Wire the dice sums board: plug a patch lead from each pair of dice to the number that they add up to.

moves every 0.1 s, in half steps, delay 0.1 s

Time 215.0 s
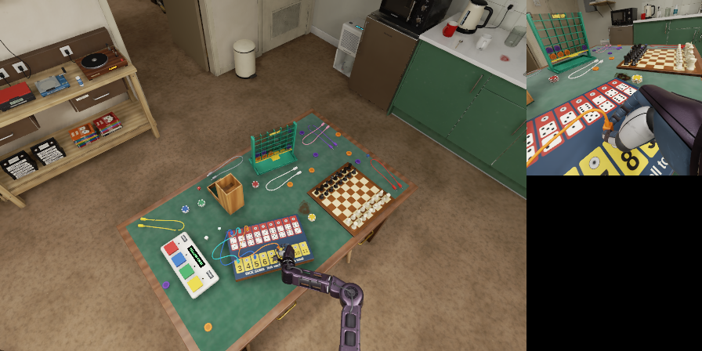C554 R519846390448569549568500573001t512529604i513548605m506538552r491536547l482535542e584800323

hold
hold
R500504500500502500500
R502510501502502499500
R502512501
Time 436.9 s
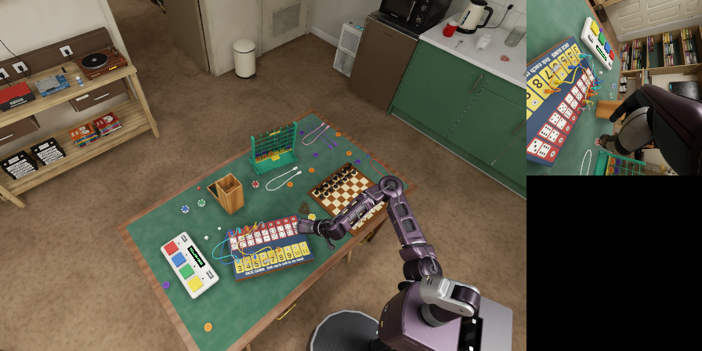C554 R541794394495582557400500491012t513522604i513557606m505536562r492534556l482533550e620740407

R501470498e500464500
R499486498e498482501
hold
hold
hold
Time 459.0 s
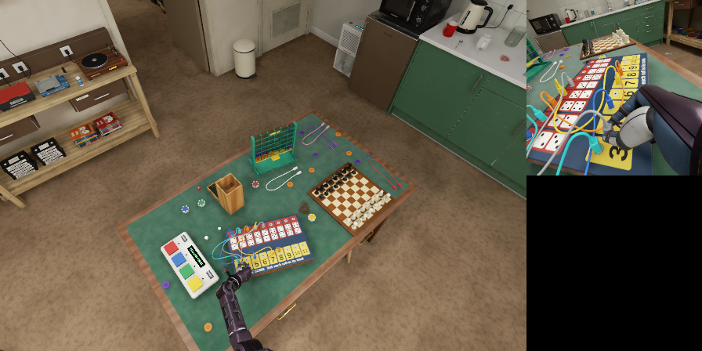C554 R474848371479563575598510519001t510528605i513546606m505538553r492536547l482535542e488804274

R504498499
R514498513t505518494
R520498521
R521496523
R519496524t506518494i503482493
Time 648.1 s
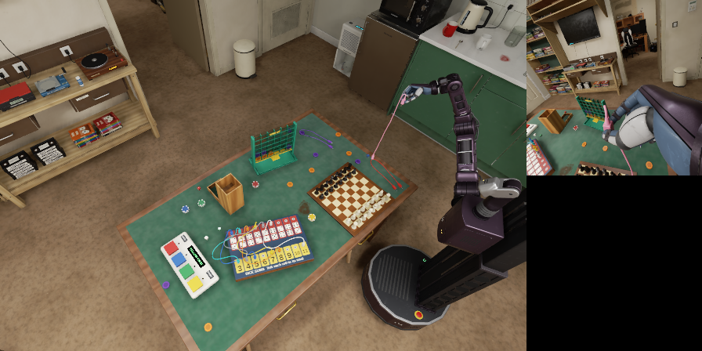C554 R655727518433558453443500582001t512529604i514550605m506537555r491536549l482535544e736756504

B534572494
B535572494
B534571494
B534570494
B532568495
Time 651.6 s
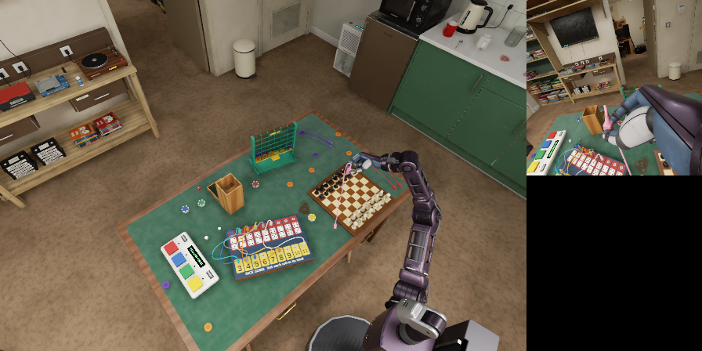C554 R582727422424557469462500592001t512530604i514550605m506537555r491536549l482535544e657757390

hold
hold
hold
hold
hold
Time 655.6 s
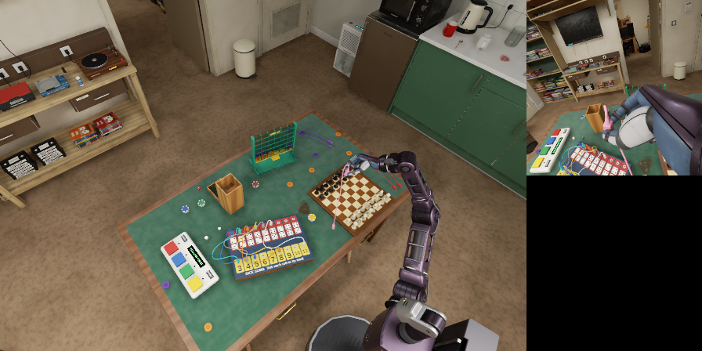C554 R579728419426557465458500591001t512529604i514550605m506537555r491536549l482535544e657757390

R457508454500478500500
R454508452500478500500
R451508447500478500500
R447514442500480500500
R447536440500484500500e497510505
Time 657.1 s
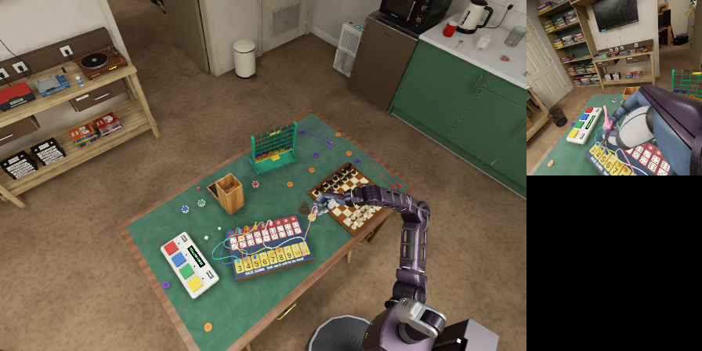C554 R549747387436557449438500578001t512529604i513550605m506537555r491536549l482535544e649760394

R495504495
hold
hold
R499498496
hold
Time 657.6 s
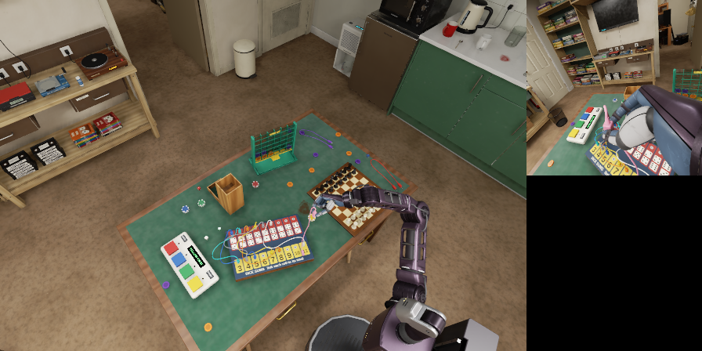C554 R548748386436557449438500578001t512529604i513550605m506537555r491536549l482535544e649760394

hold
hold
hold
R472500497e482486496
R443500495e461476494
R422504494
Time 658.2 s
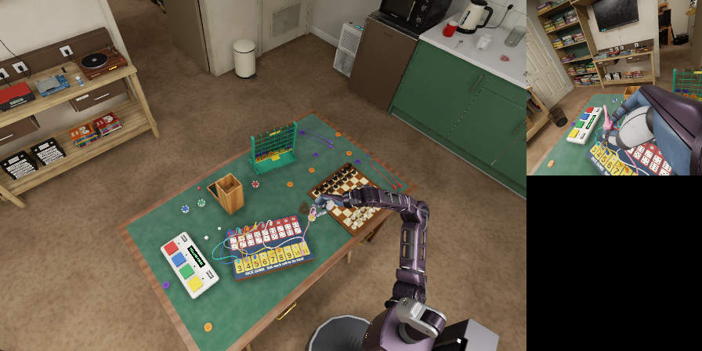C554 R547748386436557449438500578001t512529604i513550605m506537555r491536549l482535544e648759393

R418506495t501507498i501493498
R422510496t501509498i501492498r500500499
R426510495t502510497i502490497m500500499
R429512496t502512496i502489496m500500498r500500498l500500499
R430516494t502513496i502487496
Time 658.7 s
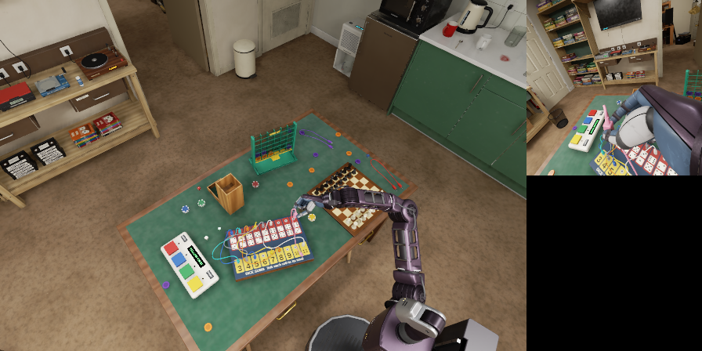C554 R529750386436558449437500578001t512530604i513550605m506537555r492536548l482535544e633754392

R439534487500504500500t502511496i501489496r500501499
R451556480502508499500t502510497i501490497e472498495
R464576472502512499500t501507498i501494498e484498496
R473582468502512499500m500500501r500500501e489498497
R477588469502514499500r500499501l500500501
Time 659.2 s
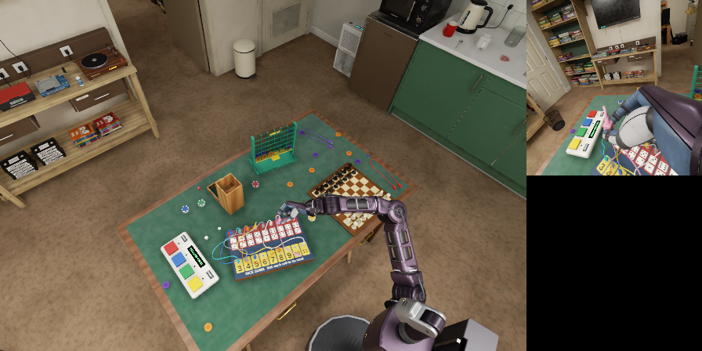C554 R515760383435558452441500580001t512530604i513550605m506537553r492536547l482535543e623754390

R479592475503514497500i501493498m500500502
R485598490503518497500
R494604510503522497500
R505606534503528497500e490538517
R513602550505530497500e494542518
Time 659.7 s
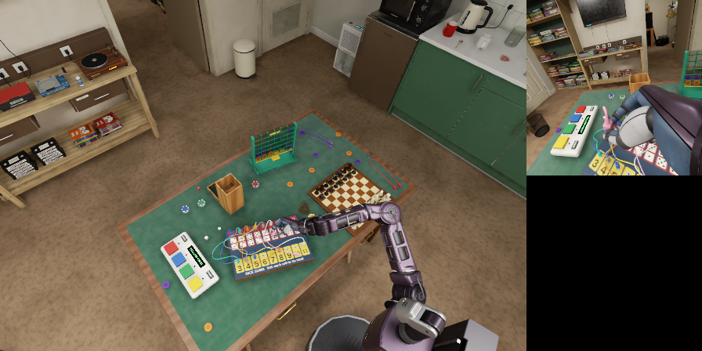C554 R510783380430560462452499588001t512530604i513550605m506537555r492535548l482535544e618758391

R517602557505532497500e494546518
R518602559505532495500e492552517
R517600562505530495500e490552515
R515598564505530497500e490562515
R515596571505528497500e494570516
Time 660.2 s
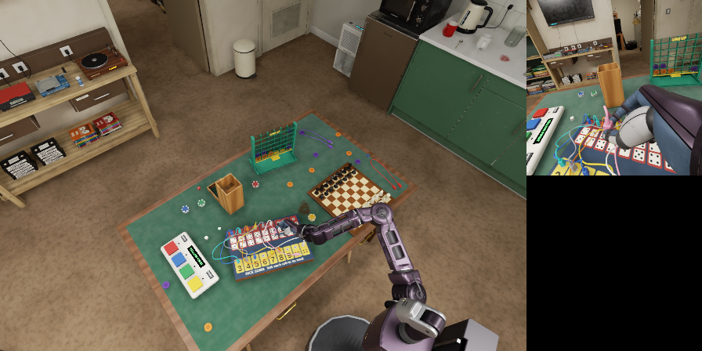C554 R514810396425564485477497597001t512530604i513550605m506537555r492535548l482535544e616772396

R514592575505524497500i501492498r500500501e495572514
R512586582503520497500i501493498e499570511
R510582582503518497500i501492498e498566507
R510574576503514497500t502509497i502491497m500500499r500500499e495556503
R510566570504512499500t502511496i502490496e496542501
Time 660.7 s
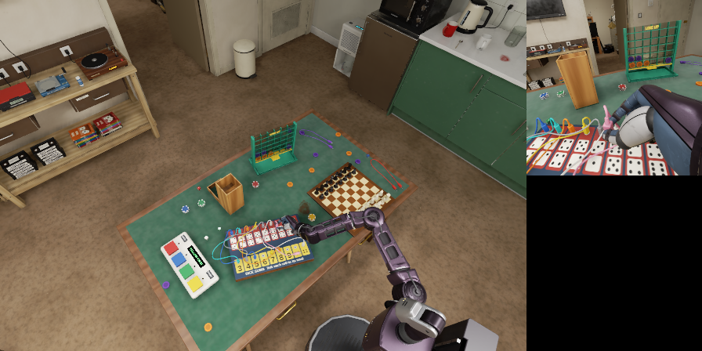C554 R517830413425566499493495600001t512530604i513550606m506537555r492535549l482535544e615785398

R512556559t502513496i502488496m500500498r500501498l500500499
R511546549t502514495i502487495
R511540542t502515495i502485495
R510536537t502511497i501489497e508534500
R506522523t502507498i500493498e506530500
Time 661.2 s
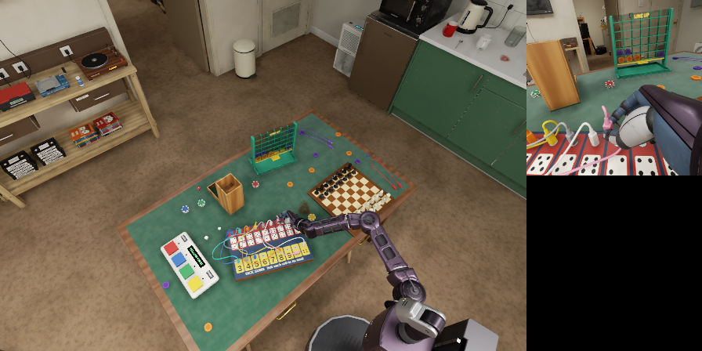C554 R519844428425567503498493600001t511530604i514550605m506537553r492536547l481535543e615794398

Rm500500501r500500501e506514500
Rr500499501l501500501
Rm500500502
hold
hold
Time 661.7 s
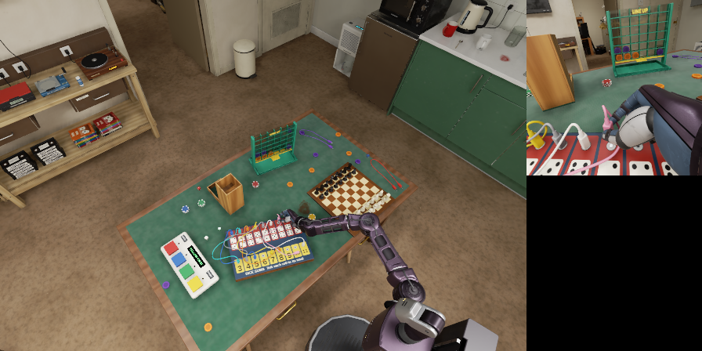C554 R520847431425566503499493600001t512530605i513550606m506537554r492535548l482535544e616797399

hold
R501504496503500503500
R500506494506500507500
R500510494506500509500e514532498
R501508496506498509500e512534499
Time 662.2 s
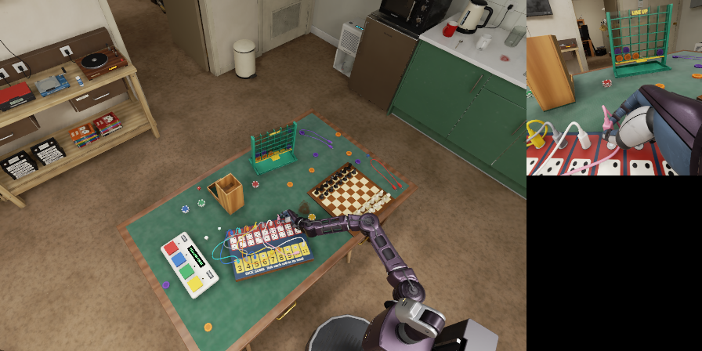C554 R520848431424565505499491600001t512530605i513550606m506537555r492535548l482535544e616800398

R501508498e508530498
R501508498r500500501e506520498
R499508498e501518498
R501510498e499518498
R499506498t500508498
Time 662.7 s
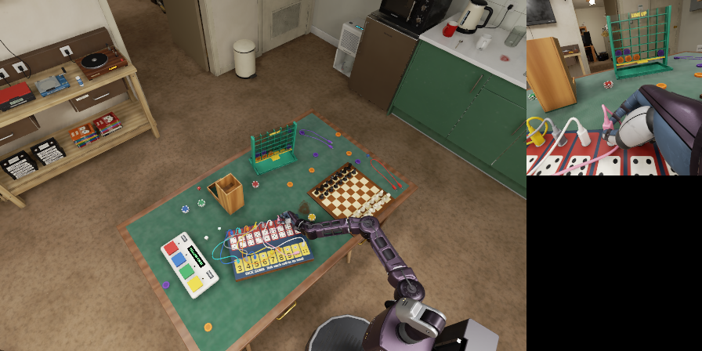C554 R520850431422562506498489599001t513530605i513550606m506537555r492535549l482535544e618805398

Rt500509497i502491497
Rt500510497i502490497m500500499r500500499
Rt500512496i502488496r500501498l500500499
Rt500513496i502487495m500500498
R499502498498500501500t501520492i503480491m500500499
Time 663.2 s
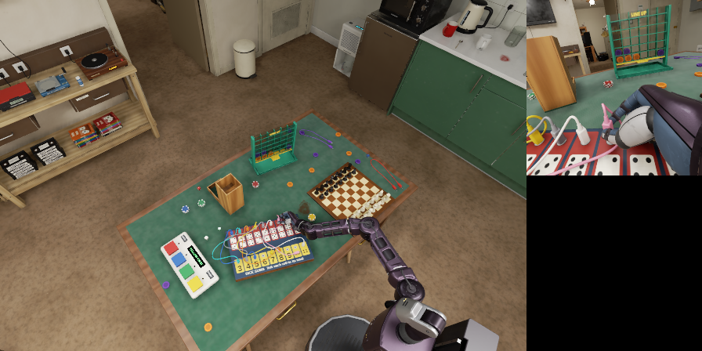C554 R520850431422562506498489599001t513530605i514550606m506537554r492536548l482535544e618806398

R499504496496502499500t502526488i505474487
R499506498495502495500
R499508496494500493500
R499508496494500493500
R499510496494500493500
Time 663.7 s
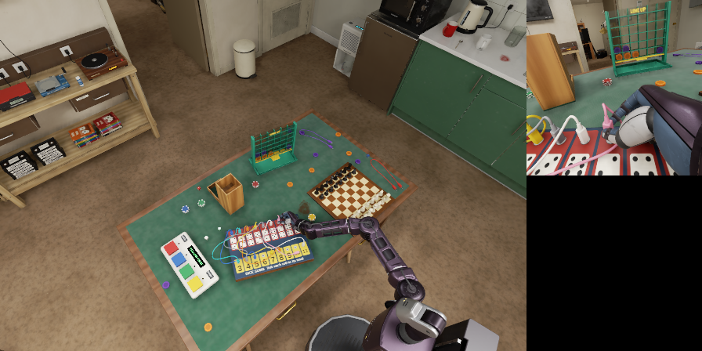C554 R520851431423563504499492600000t513531604i513549605m506537553r492536547l482535543e617805398

R498508499496500493500
R499510498496500493500
R499514496
R498518494497500497500
R500522494
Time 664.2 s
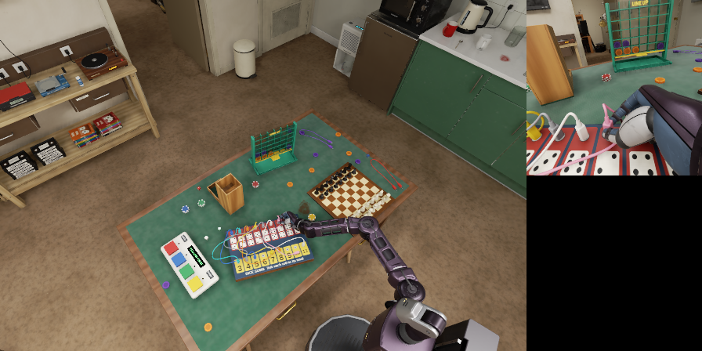C554 R520852431425567502499495600000t513531604i513549605m506537553r492536547l482535543e616804398

R500526494
R498528494
R497520495t499525488m500501499
hold
hold
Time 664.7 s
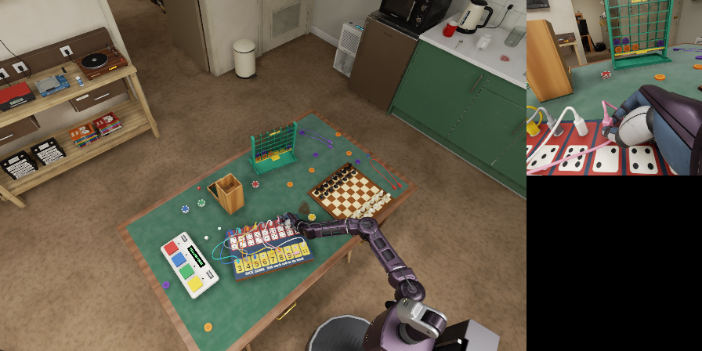C554 R520854430425567502499495600000t515533604i513549605m506538553r492536547l482535543e616805397

R498508499t497520491i504477489
R498502501t497514494i503483493
R499502502t499505498i501494498
R498502501t501500500i499501500
Rt501498500i500503500
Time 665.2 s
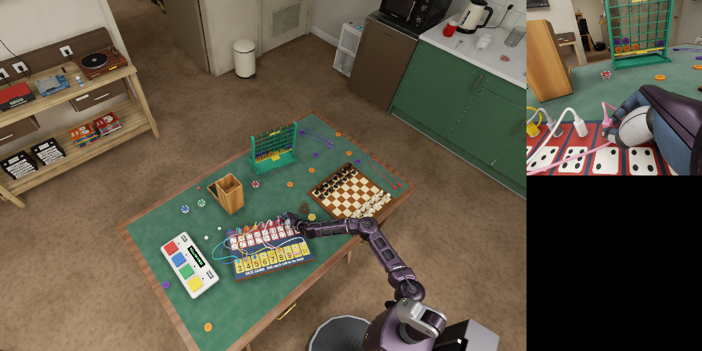C554 R520853430426567502498496600001t514531604i513550605m506538552r492536547l482535543e616805398

Rt500497500i499505500
Rt499493500i500507500m500501503r500500501l500500501
Rt498492500i500504500m500499506r500498505l500499504
Rt498495500m499498507r500499504
Rm499500505l500499502
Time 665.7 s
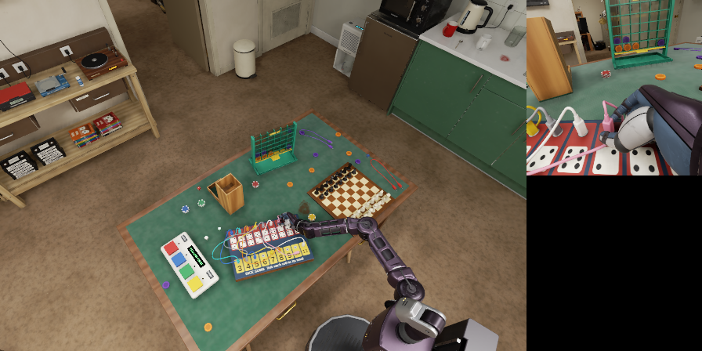C554 R520854431426567501498496600011t514524604i513557606m506538555r492535549l482534544e616805397

Rt499500500m499500502r500500502l500500501
R503494497m500500502l500500502
R518478497
R534456497r500499503l501499503e539470514
R541430497m500500501e552454517
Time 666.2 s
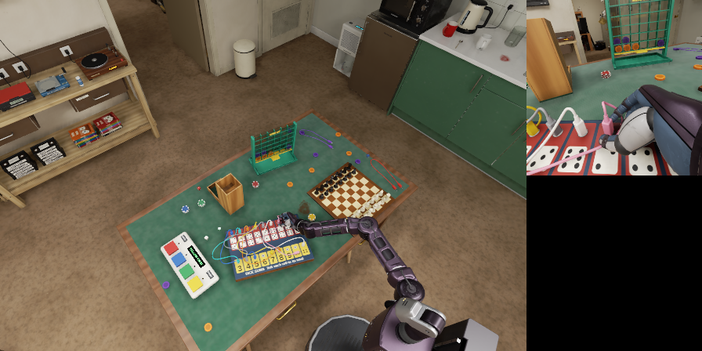C554 R521853430426567501498496600012t513522604i513557606m505537561r492535553l482533548e617804398

R538414496m500500501e547452514
R528416497m500500501e540454510
R518426497
R510456497
hold
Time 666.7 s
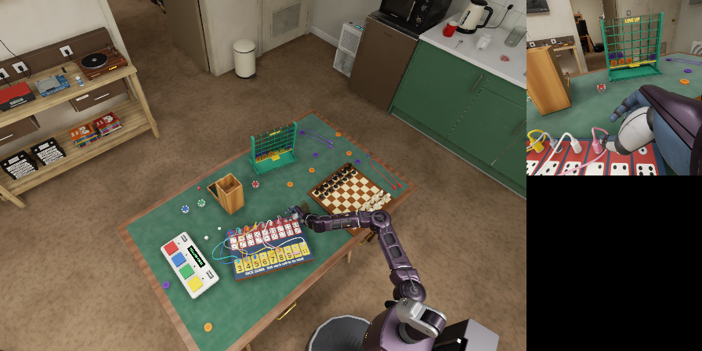C554 R528836430426567502499496600012t513522604i513557606m505537562r492534555l482532550e627794401

hold
hold
R514476505502498493500
R533450514506496484500
R552422525510492475500
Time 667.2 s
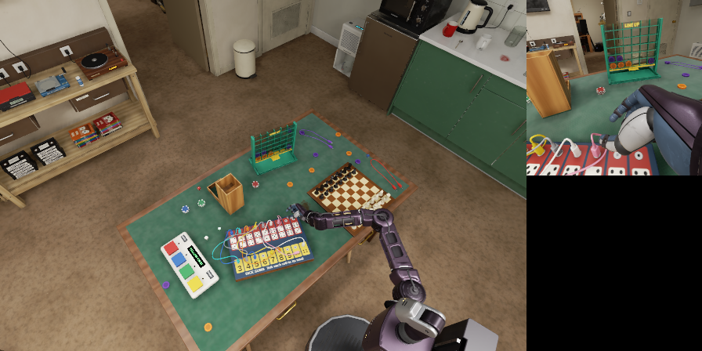C554 R530831431428569502498495600012t513522604i513557606m505537562r492534555l482532550e628792401

R564416530510490466500
R569426535511490464500
R572444537512488461500
R572466537512488461500e532468496
R574480538512488460500e532478496
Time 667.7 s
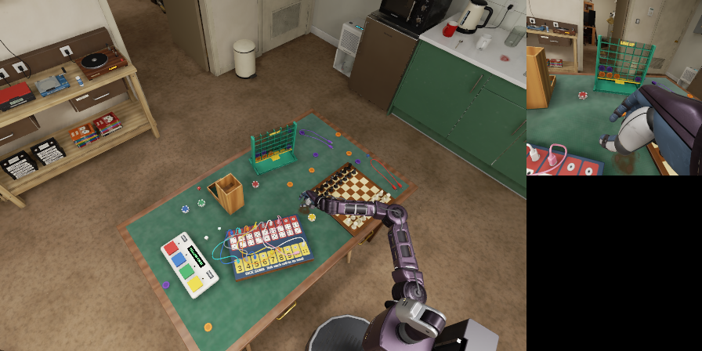C554 R549815440452588504486488598012t513522604i513557606m505537562r492534555l482532550e640781401

R574490536512490460500e528488497
R574494538512488460500e528494497
R572496537512488461500e528490495
R574496536512488461500e526492495
R573498534512490461500e522496496
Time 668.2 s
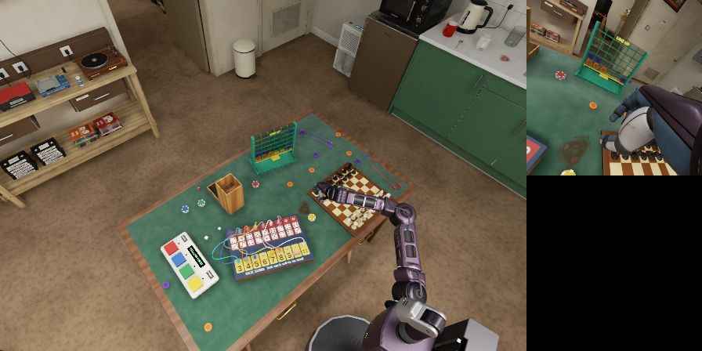C554 R565814449478597509473485595012t513522604i513557606m505537562r492534555l482532550e645778400

R574498536512490460500e520500497
R572500537512490460500
R572498537512488461500
R572498537512488461500
R574500536514488461500
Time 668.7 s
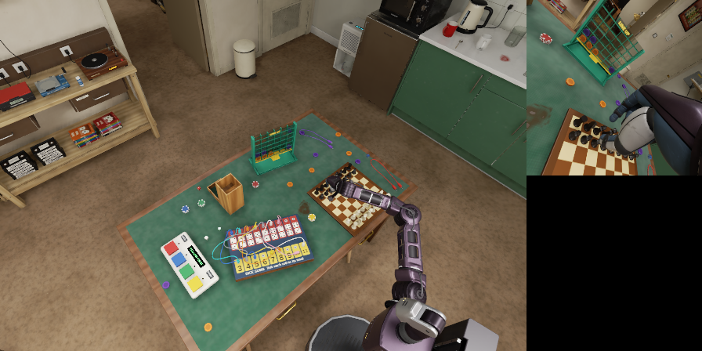C554 R584814459508598518460486591012t513522604i513557606m505537562r492534555l482532550e650778399

R574502536514490461500
R574506536512490461500
R574512536512490460500
R573522534512488461500
R573538534512488461500
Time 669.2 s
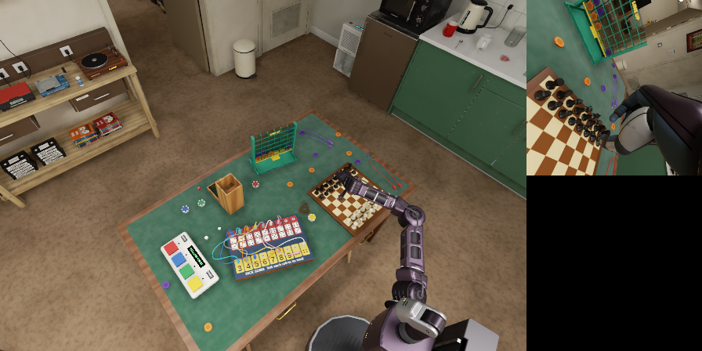C554 R602815468537588530448492585012t513522604i513557606m505537562r492534555l482532550e655780398

R571550533513490463500
R562552529512492466500
R547546522510492475500e514512496
R528528513504494484500
hold
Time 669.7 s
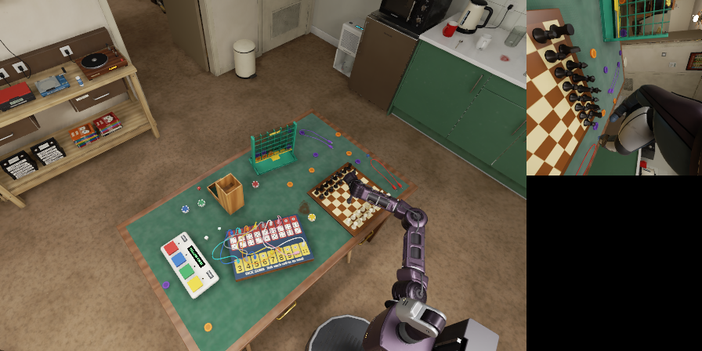C554 R618826476556572541440500580012t513522604i513557606m505537562r492534555l482532550e660785398

hold
hold
hold
R499490496e500492500
R499476498e500478500
R499460498e500462500
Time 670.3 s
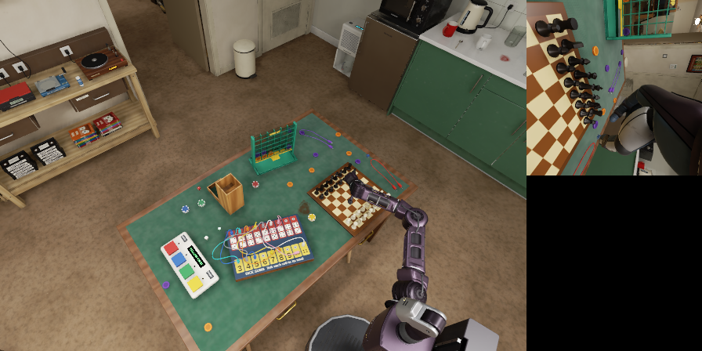C554 R618826476556572541440501580012t513522604i513557606m505537562r492534555l482532550e660784398

R499446498e500452500
R499438496e500448500
R499442496e500450500
R499448498e500452500
R499450498e500452500
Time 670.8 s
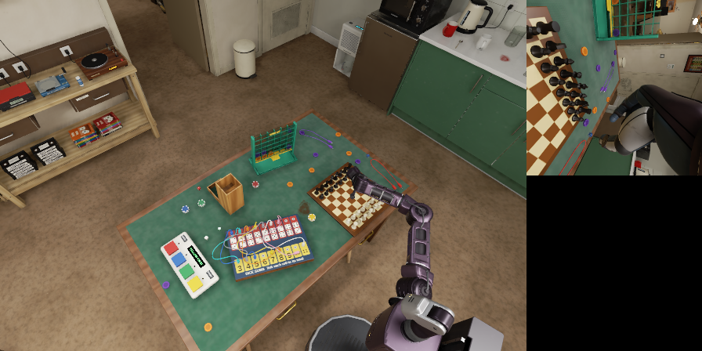C554 R618813476556572541440500580012t513522604i513557606m505537562r492534555l482532550e660774397

R499450498e500450500
R499448498e500448500
R499446498e500448500
R499450498e500450500
R499460498e500452500
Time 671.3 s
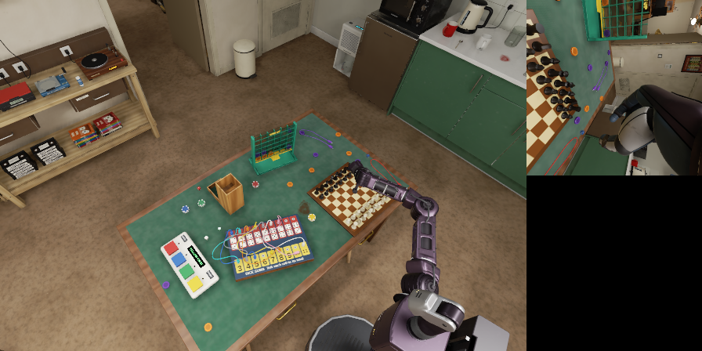C554 R618801476556572541440500580012t513522604i513557606m505537562r492534555l482532550e660762398

R499476498e498468501
hold
hold
hold
hold
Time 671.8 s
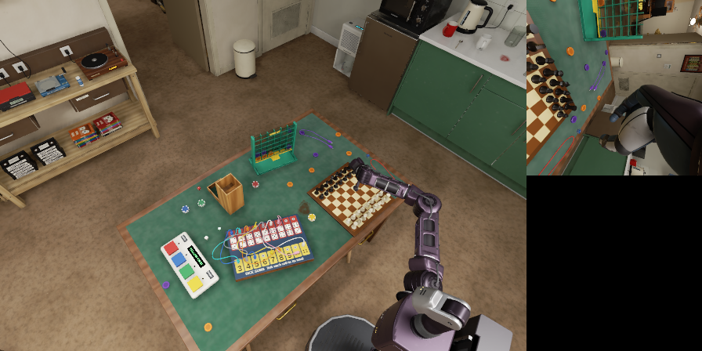C554 R618797477556572541440501580012t513522604i513557606m505537562r492534555l482532550e659755398

hold
B501502500
B502507498
R499498496 B504514496
B505521494
B507528493
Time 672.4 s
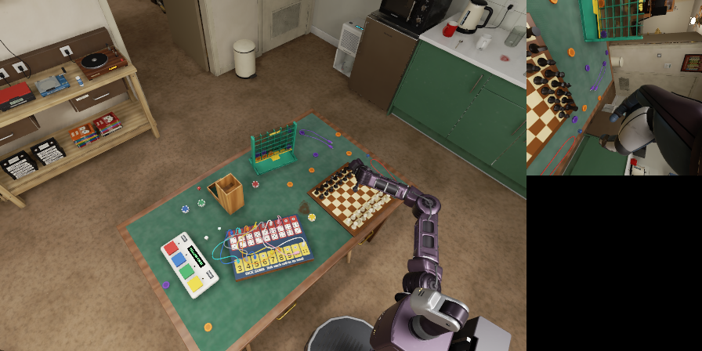C554 R617797474556572541441501581012t513522604i513557606m505537562r492534555l482532550e658755396

B510535492
B512542490
B513548488
B514553486
B516558485
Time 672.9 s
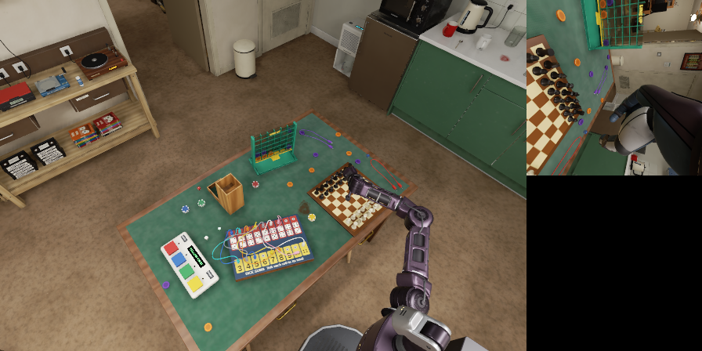C554 R607797461557572539444500583012t513522604i513557606m505537562r492534555l482532550e647755382

B518561485
B519566483
B520570482
B520571482
B520573482
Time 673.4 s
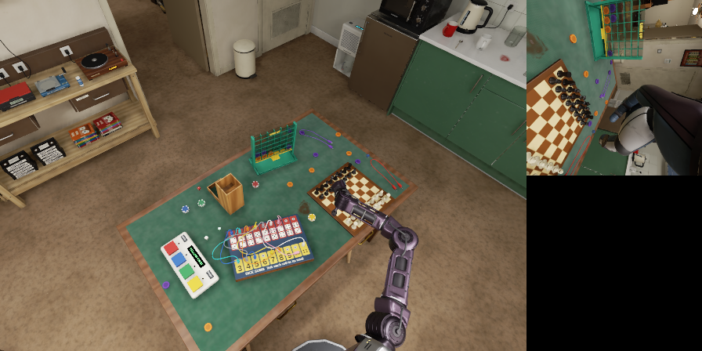C554 R591797440560572535449500586012t513522604i513557606m505537562r492534555l482532550e626755360

B521574481
B521574481
B521573482
B520572482
B520570482
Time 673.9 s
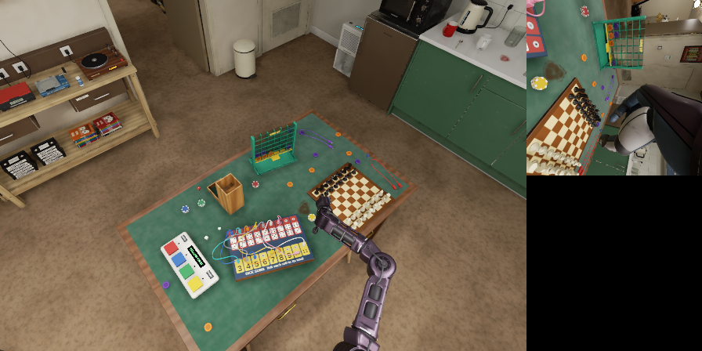C554 R570797418562572531454500589012t513522604i513557606m505537562r492534555l482532550e601755336

B520569482
B518565484
B516560485
B516556486
B514549487
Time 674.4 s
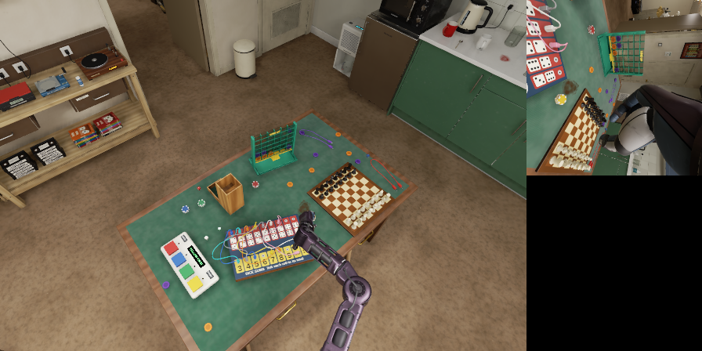C554 R551797400564572528460500592012t513522604i513557606m505537562r492534555l482532550e576755315

B513545489
B510539490
B509532492
B507525494
B505518495
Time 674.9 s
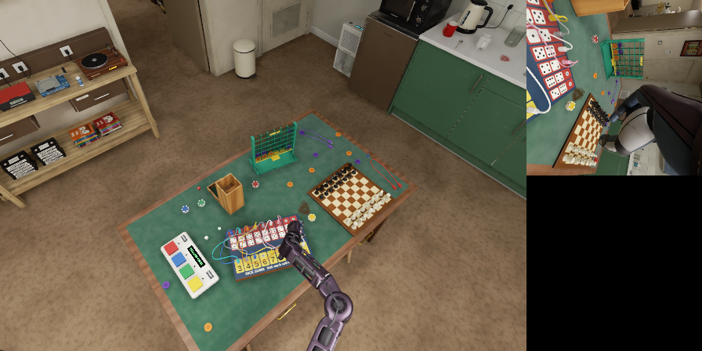C554 R539797389565572525463500593012t513522604i513557606m505537562r492534555l482532550e560755303

B503511497
hold
hold
hold
hold
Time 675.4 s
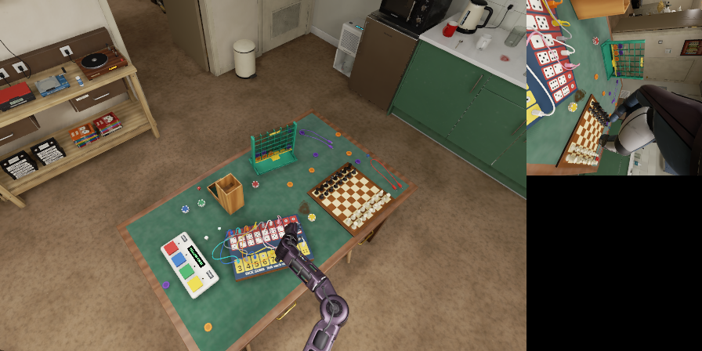C554 R537797388565572525464501593012t513522604i513557606m505537562r492534555l482532550e556755300

hold
R497524497
R497552497
R499584496
R497596497
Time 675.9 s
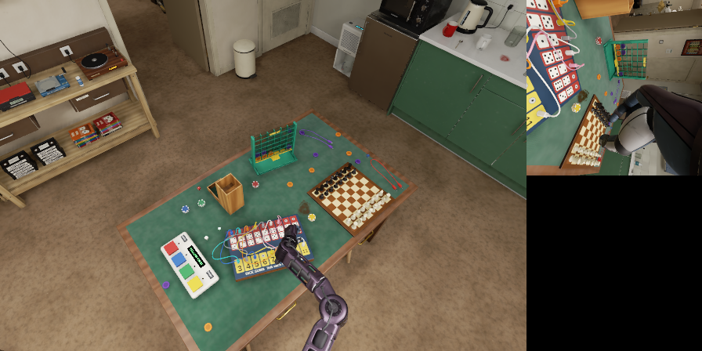C554 R537803387565572525464501593012t513522604i513557606m505537562r492534555l482532550e556756301

R497606495
R497608495
R497606495
R497602495e472546512
R497586495e474544511
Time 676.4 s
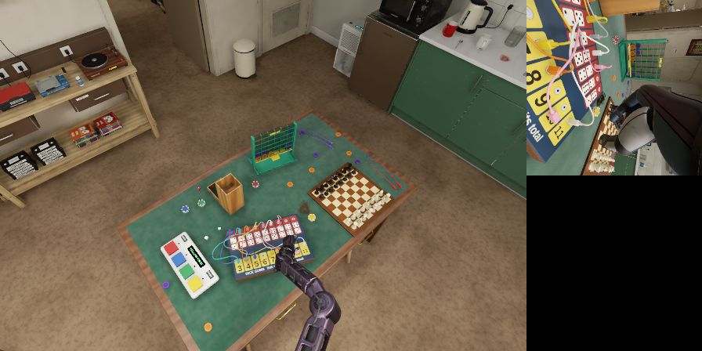C554 R536829387565572525464501593012t513522604i513557606m505537562r492534555l482532550e550763304

R498568494e477534508
R497536497
hold
R499500498502500499500
hold
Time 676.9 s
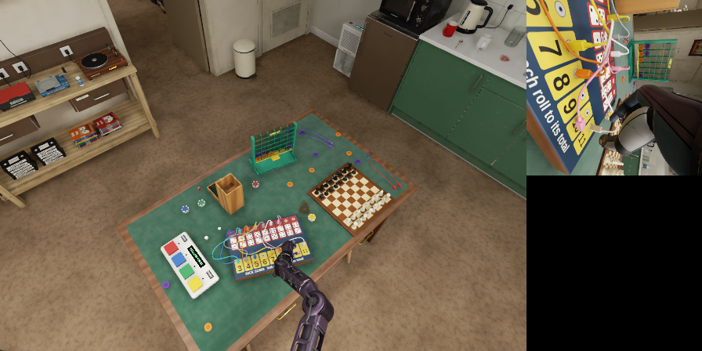C554 R536840386565572525464501593012t513522604i513557606m505537562r492534555l482532550e546770306

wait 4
R499496498
hold
hold
hold
R502506501496498509500
R507516504494498518500
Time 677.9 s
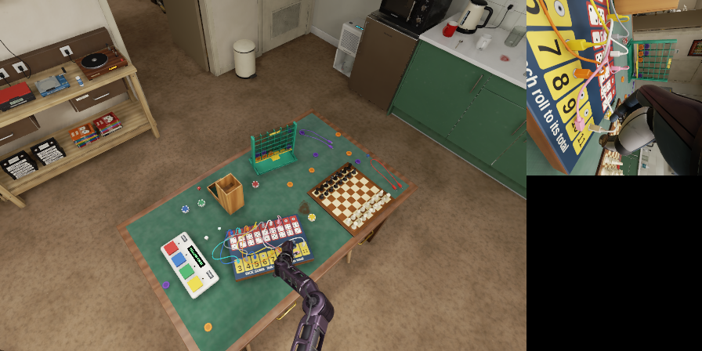C554 R536840386565572525464500593012t513522604i513557606m505537562r492534555l482532550e546770306

R512524505490498525500
R511526503490498525500
R507532502493498520500
R504542501495498514500
R500544500
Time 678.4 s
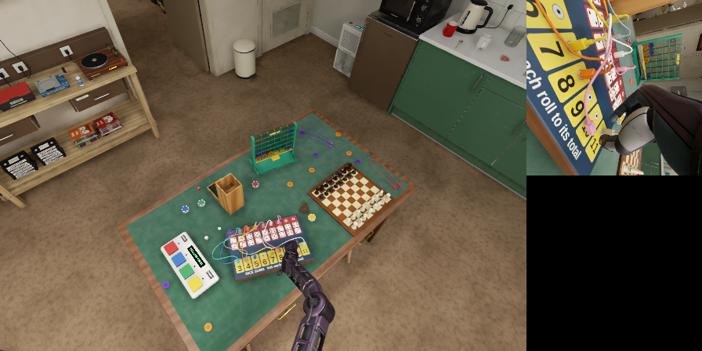C554 R538846388552583521462500593012t513522604i513557606m505537562r492534555l482532550e546771306

R499536498
R499520498
hold
hold
Rt500505500i500494500
